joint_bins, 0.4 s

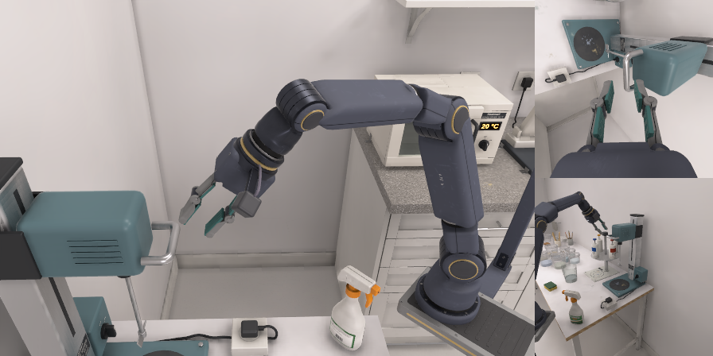R joints -25 17 55 68 -34 69 -57, 373 443 1341, 43 44 -79, 55 56 62, 32. Camera -26 725 1740, 57 -60 -56, -73 -69 0

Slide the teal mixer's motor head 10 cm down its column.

124 143 121 132 118 112 130 85
